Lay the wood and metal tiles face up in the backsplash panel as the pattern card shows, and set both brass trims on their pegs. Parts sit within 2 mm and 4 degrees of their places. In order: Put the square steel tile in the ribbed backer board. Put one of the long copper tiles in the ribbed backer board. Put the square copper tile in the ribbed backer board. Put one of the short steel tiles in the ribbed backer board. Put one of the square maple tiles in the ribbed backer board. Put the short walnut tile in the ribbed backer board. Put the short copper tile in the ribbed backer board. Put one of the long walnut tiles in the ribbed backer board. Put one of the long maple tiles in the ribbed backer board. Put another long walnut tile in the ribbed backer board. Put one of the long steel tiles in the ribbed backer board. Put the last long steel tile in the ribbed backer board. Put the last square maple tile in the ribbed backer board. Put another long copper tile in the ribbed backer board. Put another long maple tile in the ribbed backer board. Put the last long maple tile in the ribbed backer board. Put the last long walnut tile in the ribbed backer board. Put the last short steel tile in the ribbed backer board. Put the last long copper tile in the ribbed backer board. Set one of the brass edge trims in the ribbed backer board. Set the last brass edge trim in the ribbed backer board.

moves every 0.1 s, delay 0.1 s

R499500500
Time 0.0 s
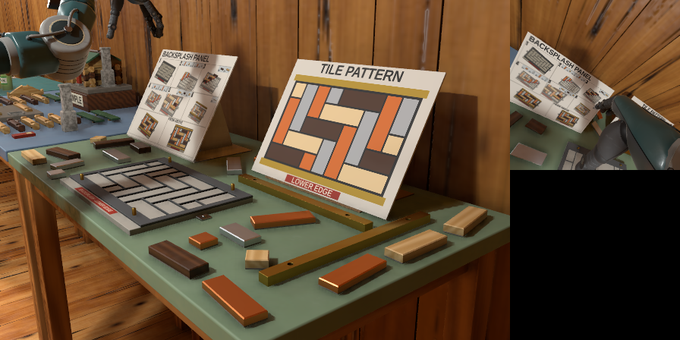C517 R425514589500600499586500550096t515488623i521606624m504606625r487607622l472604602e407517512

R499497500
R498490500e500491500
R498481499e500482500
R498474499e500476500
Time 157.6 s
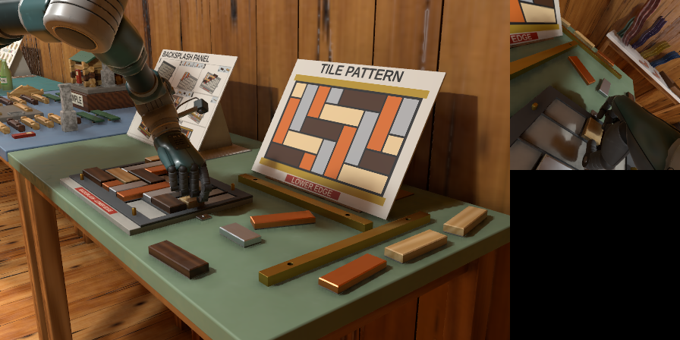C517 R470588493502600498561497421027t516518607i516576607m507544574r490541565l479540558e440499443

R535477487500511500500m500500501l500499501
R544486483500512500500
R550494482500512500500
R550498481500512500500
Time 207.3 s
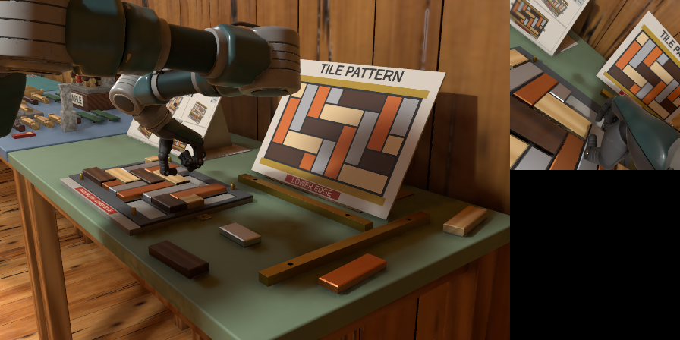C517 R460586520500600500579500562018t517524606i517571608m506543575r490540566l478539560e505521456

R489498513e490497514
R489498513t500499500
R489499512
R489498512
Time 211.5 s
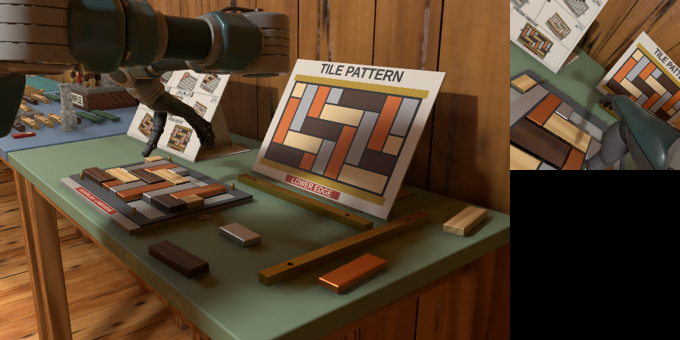C517 R461573524500600500578499563096t515472614i521620615m504621615r488620614l472614595e507514456

R542499464500498499500t500501501e530491449
R542500464500498499500t500504502e527491445
R542500464500498500500t500503502i500501500
R542500463500498500500t500506502i500496502m500498501
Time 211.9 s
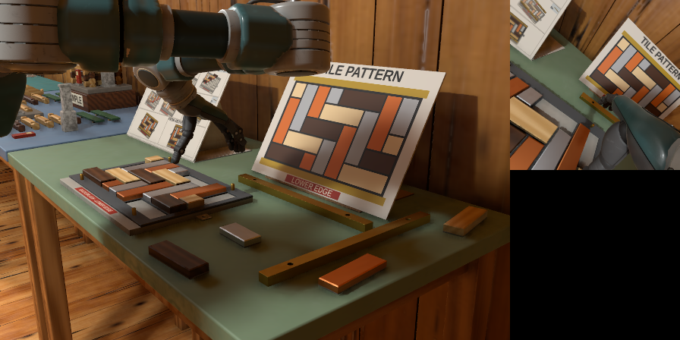C517 R479573509501600501576499565096t515474615i521618617m504618618r488619614l472613596e518511434

R542500463499498500500t500501501i500499501m500500501
R542500464499498499500
R542499464500498500500t500499500i500502499m500501500
R542499464501497500500
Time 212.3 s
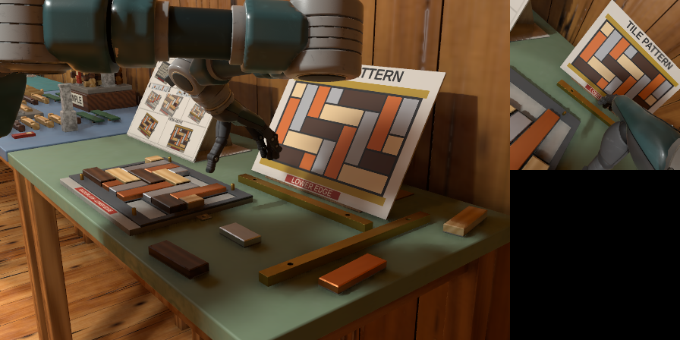C517 R495573496501600500574499567096t515476616i521617618m504618619r488619614l472613596e522510415

R543499464
R543499464500498499500
R543499464500498499500
R542499464
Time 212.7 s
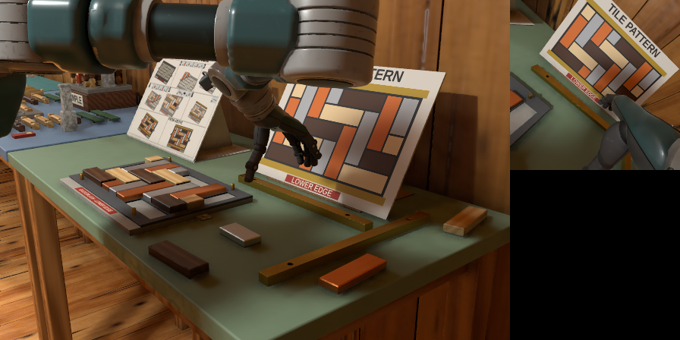C517 R515573480502600500572499570096t515476617i521618617m504618619r488619614l472613596e519507383

R542499464501498500500
R543499464500498500500
R543499463500498499500e481497463
R543499464501498499500e481499467
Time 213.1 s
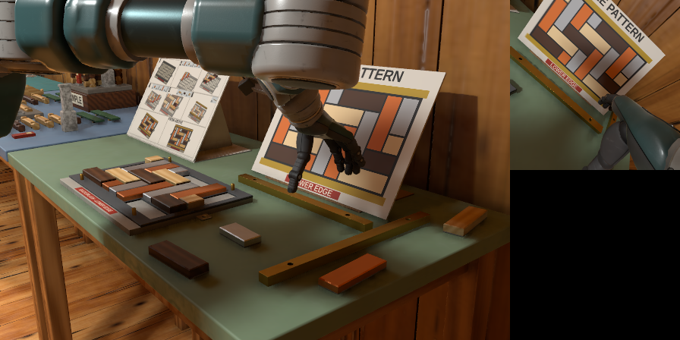C517 R533573466502600500569499572096t515476617i521618617m504618619r488619614l472613596e512505366

R543499464501498499500
R543498464501498500500
R544499468500498500500
R547499475500498499500
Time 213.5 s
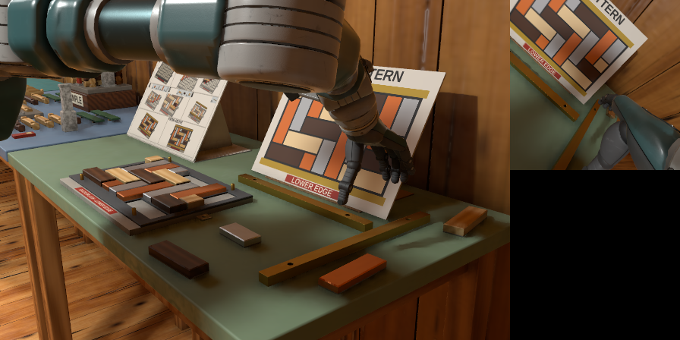C517 R552573452501600501567498574096t515476616i521618617m504618619r488619614l472613596e506504357

R549499492500498499500
R549499511
R547499527
R545499533e525506546
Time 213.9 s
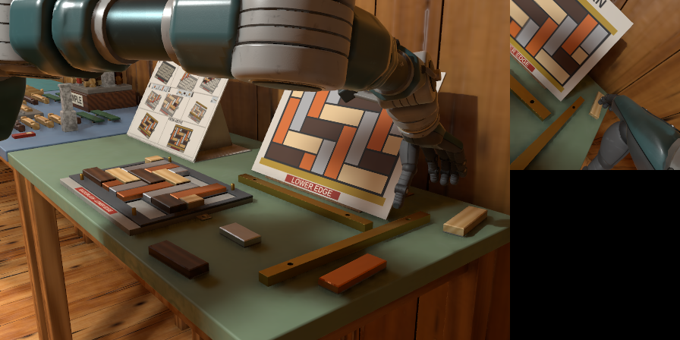C517 R572573454501600501566498575096t515476616i521618617m504618619r488619614l472613596e512506366

R543501534e524504551
R543504534e521503555
R538510530e518506556
R530517524500500498500
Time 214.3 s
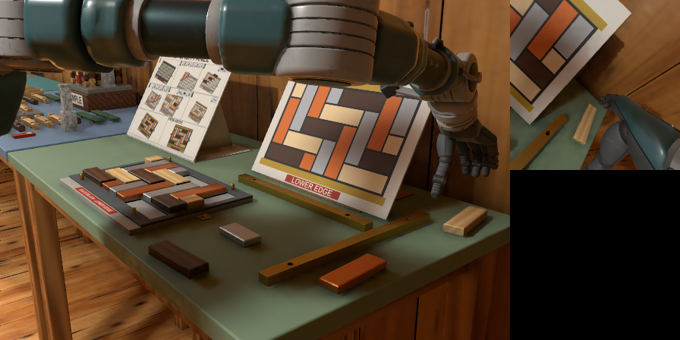C517 R590575468501600501566499575096t515476616i521618617m504618619r488619614l472613596e520507388

R519521516
R509520508
R502514503
R499508500
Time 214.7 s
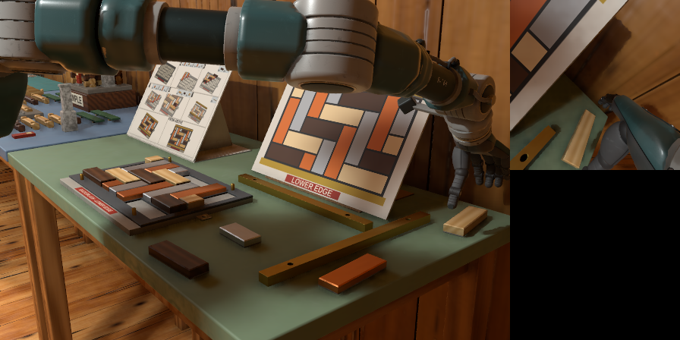C517 R596584472502600501566498575096t515476616i521618617m504618619r488619614l472613596e522511398

R498503500
hold
hold
hold
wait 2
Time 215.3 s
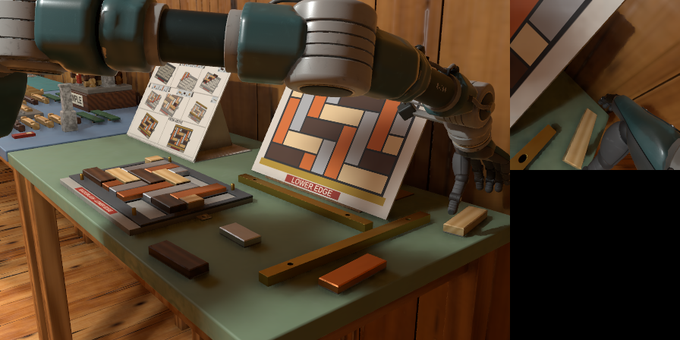C517 R596585472502600501566498575096t515476616i521618617m504618619r488619614l472613596e522511398

R497498499
R496497499
hold
hold
hold
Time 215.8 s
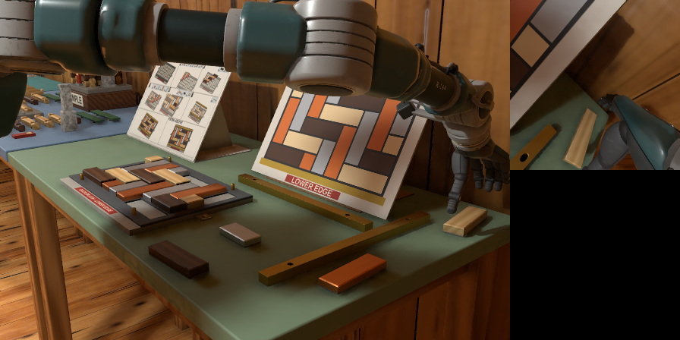C517 R595584472502600501566498575096t515476616i521618617m504618619r488619614l472613596e522511398

hold
R498499500
R498499500
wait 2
R498506500
R499513501
R499517502
R499516502
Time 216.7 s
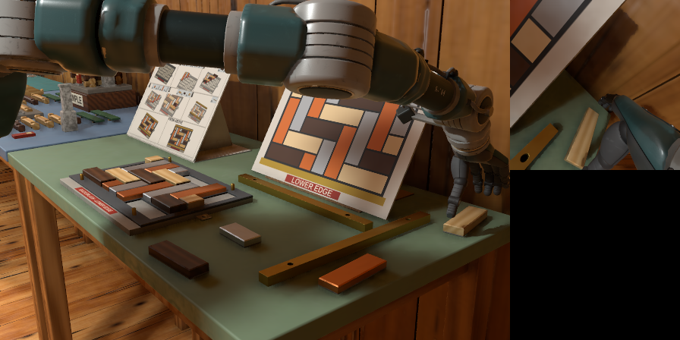C517 R596588472502600501566498575096t515476616i521618617m504618619r488619614l472613596e522513400

R498513500
R498508499
R497503499
R497501500
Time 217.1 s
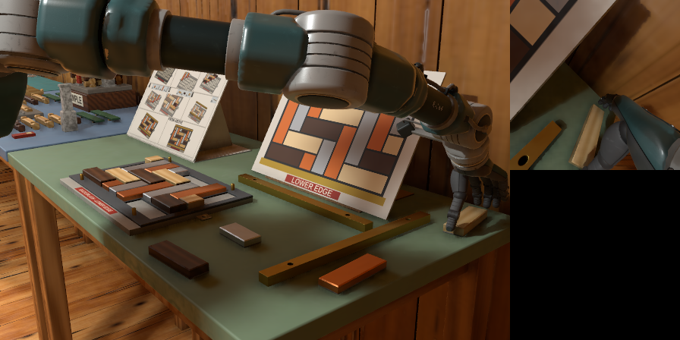C517 R596593473502600501566498575096t515476616i521618617m504618619r488619614l472613596e522515402

hold
hold
hold
Rt500506503i500494504m500494504r500495504l500492506
Rt500511506i500489507m500489506r500489507
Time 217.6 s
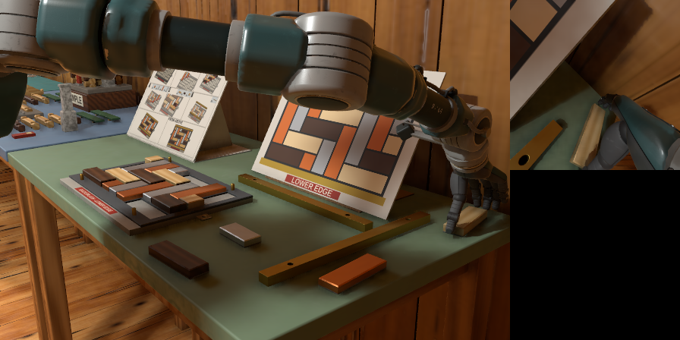C517 R596594473502600501566498575096t515477617i521617618m504617619r488618615l472611598e522516402

Rt500503501i500499500m500499500r500494504l500498501
Rt500497498i500497501m500498500r500498501l500498501
Rt500498498i500495502m500498500r500496502l500497502
Rt500504501i500492504m500496502r500496502l499500500
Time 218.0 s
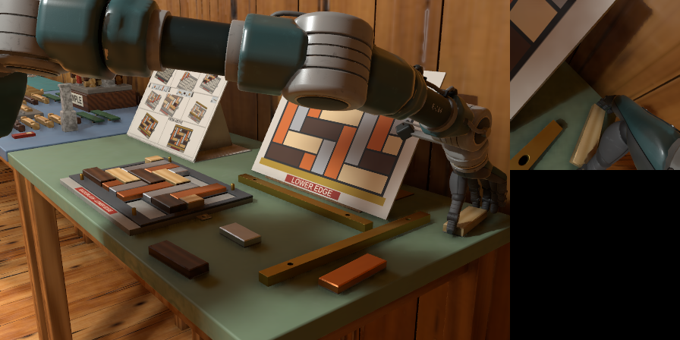C517 R596594473502600501566498575096t515480618i521611621m504612622r488611620l473603603e522516402

Rt500509504i500491504m500496502
Rr500496501l500501500
Rt500509503i500491504m500496502r500495500l500499501
Ri500489504m500494502r500495500l500498501
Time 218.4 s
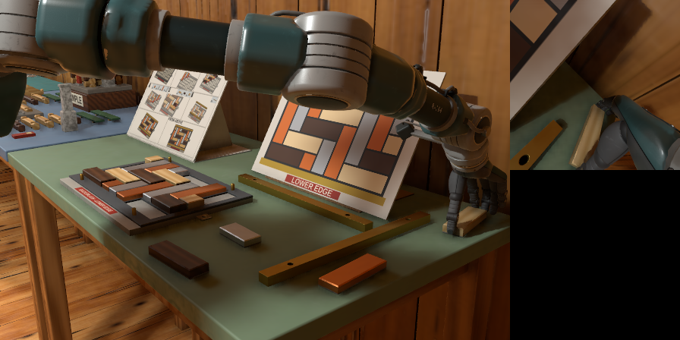C517 R596593473502600501566498575096t515483620i521610623m504610623r488604622l472603603e522515402

hold
hold
R494500496
R490500490
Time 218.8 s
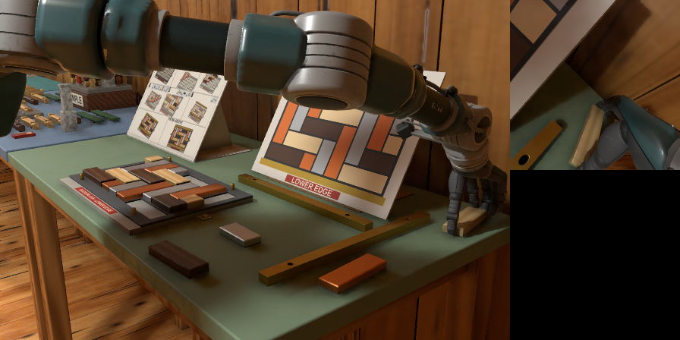C517 R595593472502600502566498575096t515483620i521609623m504610624r488602621l473599605e522515401

R484500483
R480500478
R477500475
R476500474
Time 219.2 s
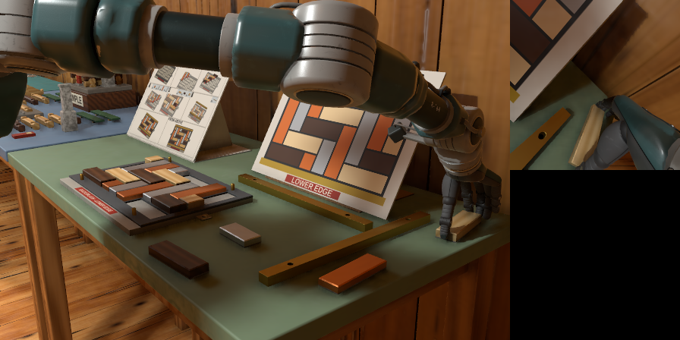C517 R589593465502600502566497575096t516483620i521609623m504610624r488602621l473599605e520512390

R476500474
R476500473
R476500474
R476500474t498507501
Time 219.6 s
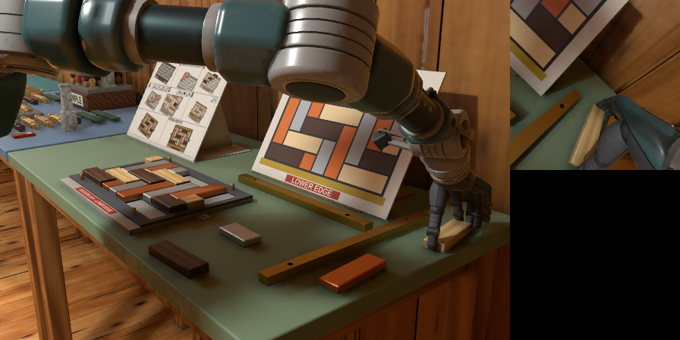C517 R581593454503600502566497575096t516483620i521609623m504610624r488602621l473599605e517508377

R476500474
R476500474
R476500474e487494476
R476500474i499488504
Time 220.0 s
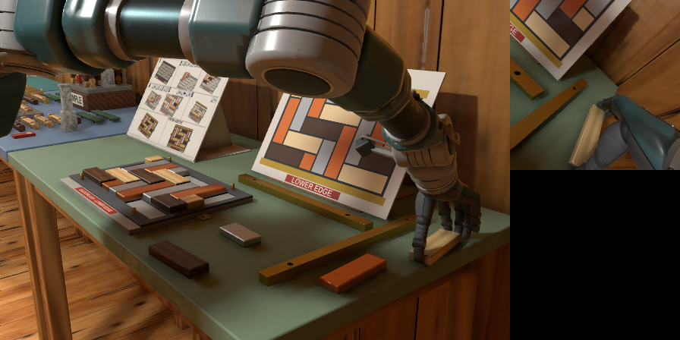C517 R572593444503600502566497575096t515483620i521609623m504610624r488602621l473599605e512505366

R476500474
R476500475e485494477
R479500478e486497480
R482500482
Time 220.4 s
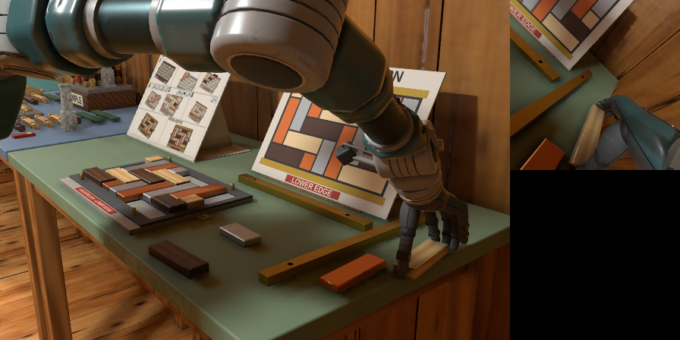C517 R563593433503600502566497575096t515483620i521609623m504610624r488602621l473599605e505502356

R486500487
R490500491t499505501i500491503m501496500
R494500496t500502500i500497501m500499500l500501500
Rt500499500i500501500m500501500r500501500
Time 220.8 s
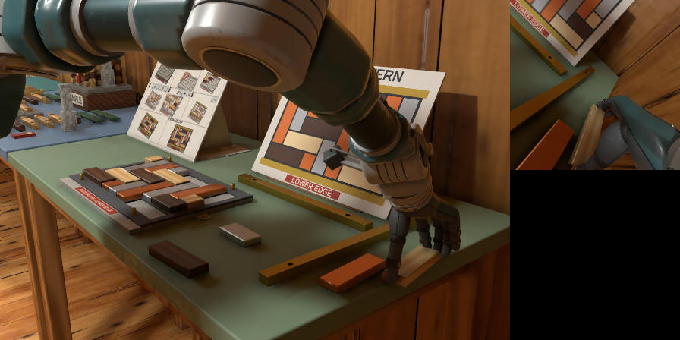C517 R560593429503600502566497575096t515482619i521609623m504609624r488602621l472600605e502501352

Rt500499499i500502499m500502499r500502500
Rt500499499i500503498m500502498r500503500l500502499
Rt500499499i500504498m500503498r500503500l500502499
Rt500496498i500509495m500507496r500507498l500505497
Rt500494497i500511492m500507496r500511495l500508495
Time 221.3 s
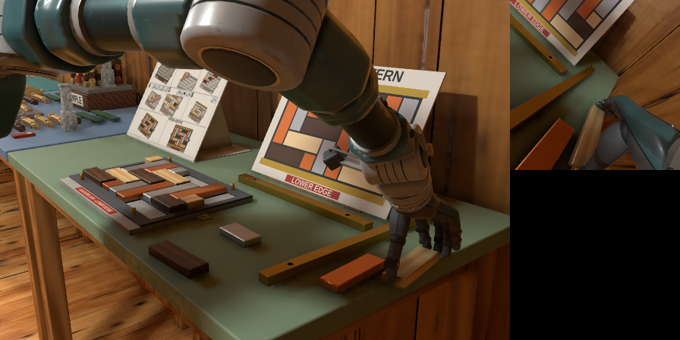C517 R560593429502600502566497575096t515479618i521610622m504613622r488605621l472602604e502501352

Rt500496498m500504497r500512493l500512491
Rt500500499i500504496r500508495
Rt500501501i500499500
hold
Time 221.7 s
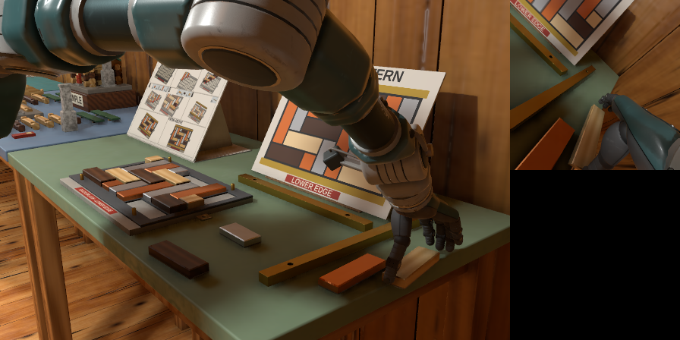C517 R560593429502600501566498575096t515475616i521620615m504618619r488617615l473611597e502501352

hold
hold
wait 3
R499501501
hold
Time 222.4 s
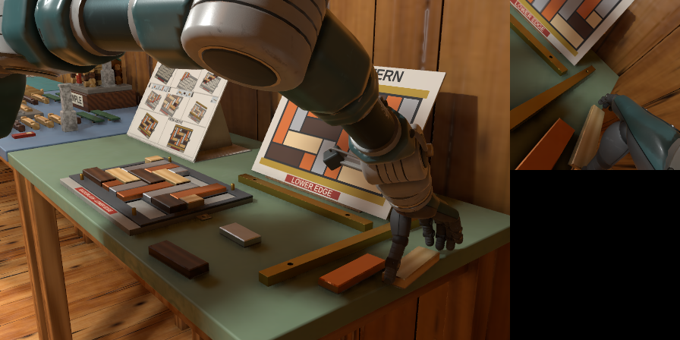C517 R560593429502600501566497575096t515476617i521618617m504618618r488618614l473612597e502501352

hold
hold
R498493500
R498485500
R498477500
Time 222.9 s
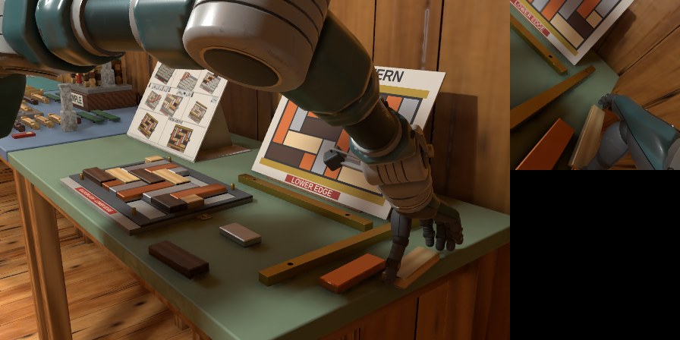C517 R560592429502600501566498575096t515476617i521618617m504618618r488618614l473612597e502501352

R498472500
R498471500
R497473501
R498480501e496502496
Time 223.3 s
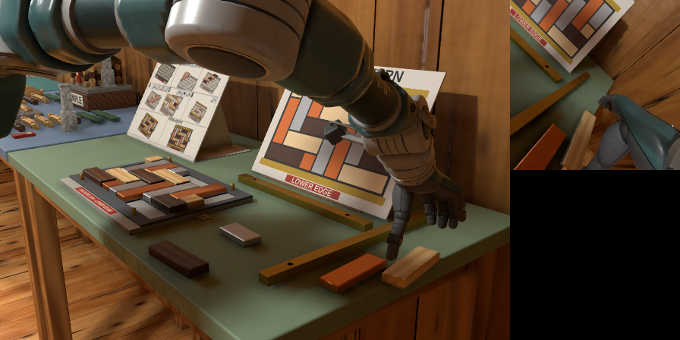C517 R560581429502600501566497575096t515476617i521618617m504618618r488618614l473612597e498499348

R499486501
R499493501
hold
hold
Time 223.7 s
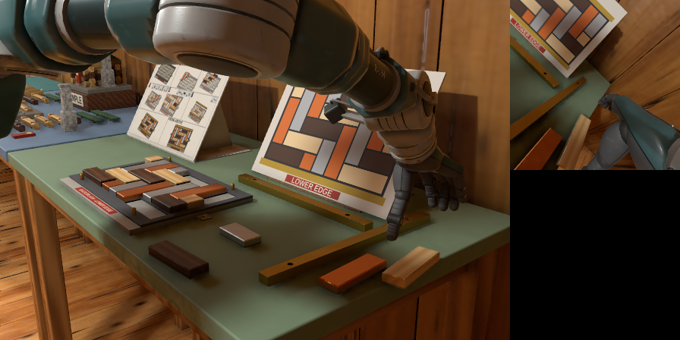C517 R560576429502600501566498575096t515476617i521618617m504618618r488618614l473612597e497499347

hold
R498499500t500501500i500499501m500499500l499503498
Rt500503502i498497503m500483502r500491503
Rt500507504i496493505m500447492r500457502l500481509
Rt501509505i495490505m501433469r501429477l504445506
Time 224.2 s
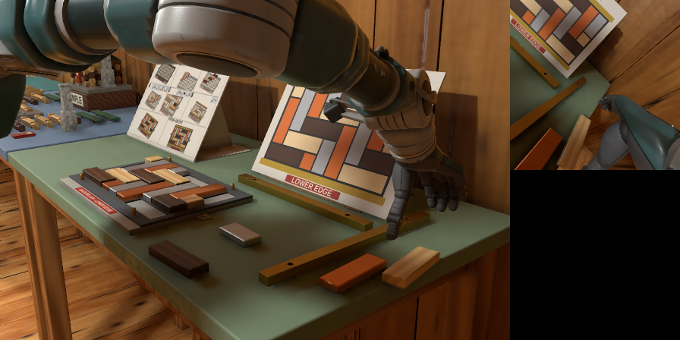C517 R560576429502600501566498575096t515479619i519615620m504594620r488603618l472609599e497499347

Rt500509504i496491504m502449457r502439456l507429479
Rm502479470r502468453l505451457
Rr501492477l502481462
Rm500499494r501499493l500498481
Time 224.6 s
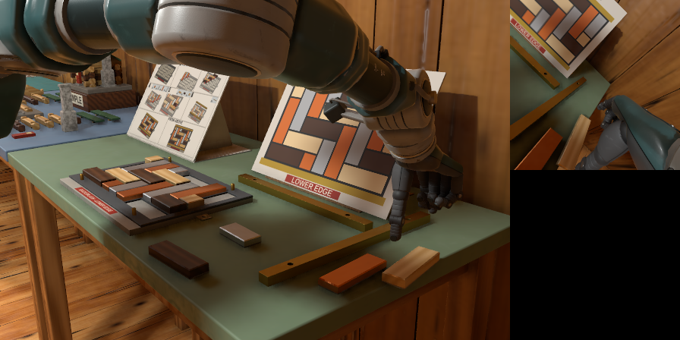C517 R560576429502600501566498575072t515488623i515606623m506544580r490540570l478539567e497499347

Rr500500498
R499500501t500506502i500498501r500500496l501501497
R499506501500499500500t500513502i500493502
R498513502500498500500t500515501i500489502
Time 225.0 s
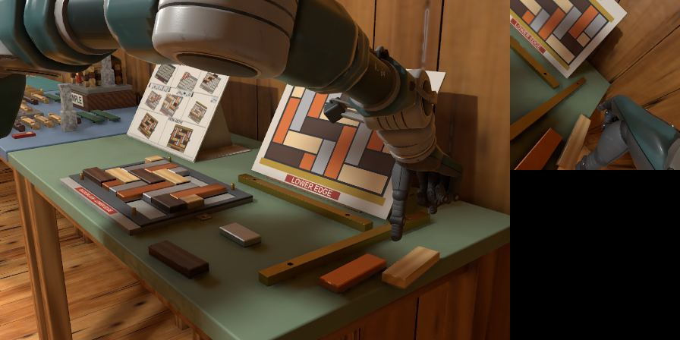C517 R560577429502600501565498576065t515494624i515603624m506544575r490540567l479539560e497499347

R498513501499493500500t500512497i500488501
R498508501499487500500t500509492i500488495
R499503501500483500500t501511484i500490490
R499502501500481500500t501509486i501489484
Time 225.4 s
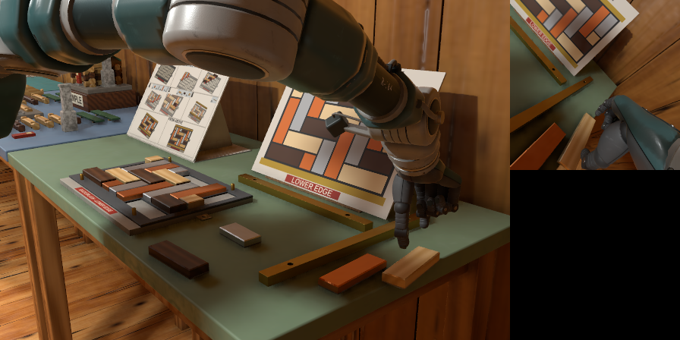C517 R560581430502600501553498585039t516510617i515586621m506544575r490540566l479539560e499500349

R499502500500480500500t500504491i501491487
R499502501501479500500t500503496i500496493
R498503501501479500500t499500500i500501500
R498503501500479500500t500504499i500498500m500500498r500500498l500500499
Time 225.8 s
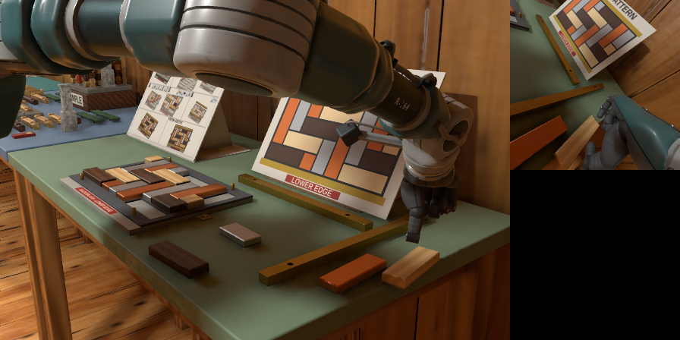C517 R560582430501600502527498596030t516516607i516578609m506544575r490540566l479539560e501504351

R498502500500480500500t500499500i500501500m500500499r500500499l500499500
R499502500500480500500t500502500i500498499
R499502500500480500500t501500500i500501499m500500501r500500501
R499503500500479500500i500500501
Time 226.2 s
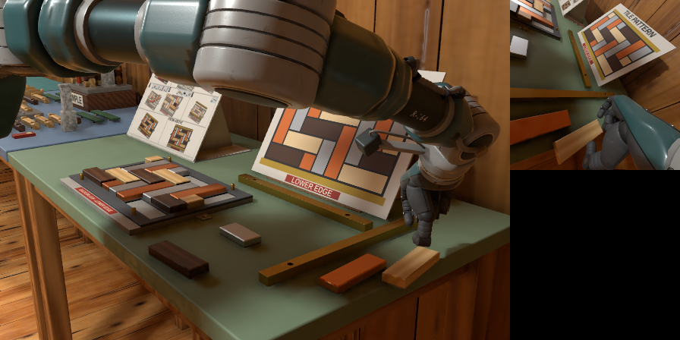C517 R560583430500600502499498600028t516517607i516577608m506544574r490540566l479539560e504506355

R498503500500480500500t501504498i501497498m500500499r500500499l500501499
R498503500500480499500t500500499i500499499m501500500r500501500l500501500
R499502500499480499500r500500501
R499502500499480500500m500500501r500500501
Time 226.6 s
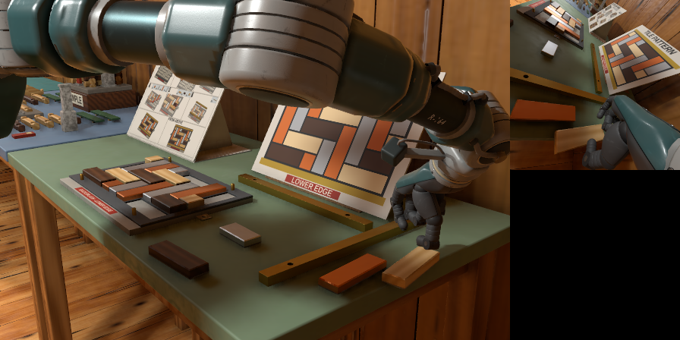C517 R560585430500600502470498595026t516518606i516576607m507544574r490541566l478539560e509507361

R499502500500480500500
R498503500500480500500
R498502500500479500500
R498502500500480500500
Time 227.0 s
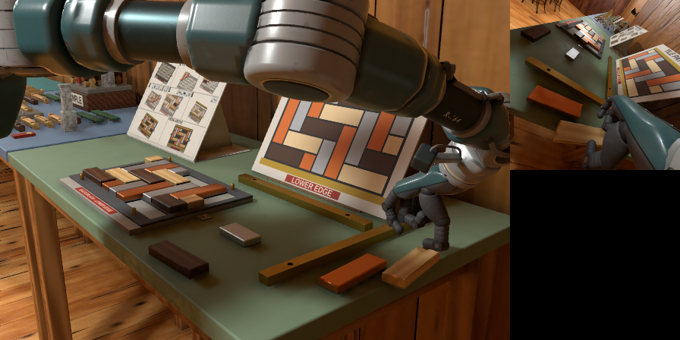C517 R560586430499600502444498583027t516518606i516577607m506544575r490540566l478539560e514507370

R499502500500482500500
R498502500499484500500
R498501500499488500500
R498500499500492500500
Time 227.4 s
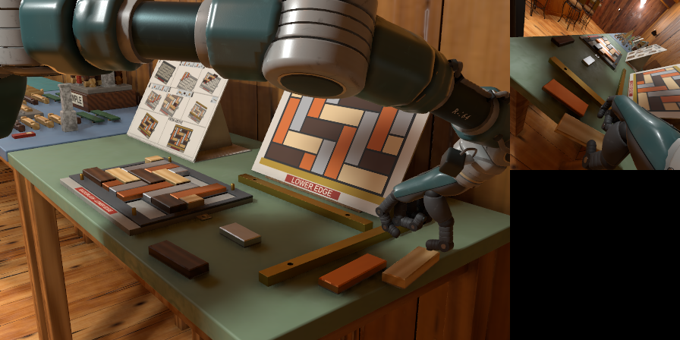C517 R560587430498600501427498568027t516518606i516577607m506544575r490540566l478539560e517507377

R498501499500496500500
R498502499500498500500
hold
hold
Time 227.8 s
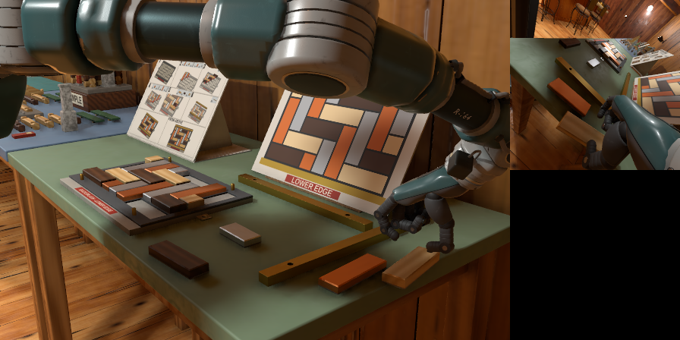C517 R560588430498600501424497565027t516518606i516577607m506544575r490540566l478539560e517507378

hold
hold
hold
hold
R499498499
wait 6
R497501498
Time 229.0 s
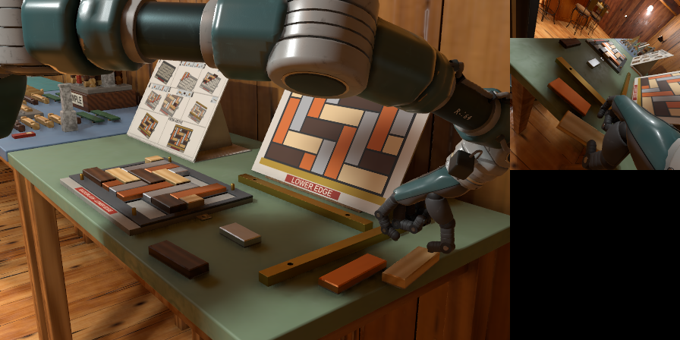C517 R560588430498600501424497565027t516518606i516577607m506544575r490540566l478539560e517507378

R497503497
R497506496
R498509497
R498512498
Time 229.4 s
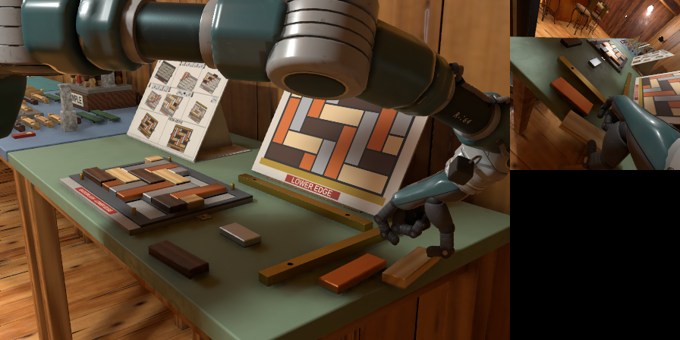C517 R559590428498600501424497565027t516518606i516577607m506544575r490540566l478539560e517508379

R498512499
R498510499
R498507500
R498504500
